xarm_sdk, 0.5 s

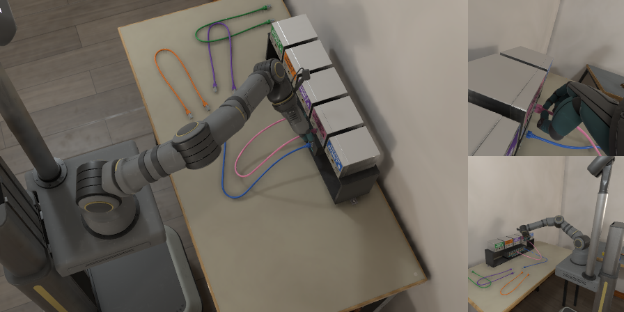R 622 20 948, 47 -7 -88, -14 -99 1, 0, tips 13 32 90, 15 47 93, 5 37 56. Base. Camera 133 -627 2351, 17 42 -89, 94 -35 2
arm.set_servo_cartesian([621.6, 20.3, 948.2, 179.3, -28.2, -7.5])
arm.set_gripper_position(0)
arm.move_thumb(13.2, 32.2, 89.9)
arm.move_index(15.4, 46.9, 92.7)
arm.move_middle(5.3, 37.1, 55.9)
base.move(0.0, 0.0, 0.0)

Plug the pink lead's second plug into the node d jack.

arm.set_servo_cartesian([597.3, 20.5, 986.2, 179.3, -28.3, -6.9])
arm.set_gripper_position(77)
arm.move_thumb(14.7, 25.6, 90.7)
arm.move_index(14.9, 54.1, 91.2)
arm.move_middle(5.2, 36.6, 61.3)
base.move(0.1, 0.0, 0.0)
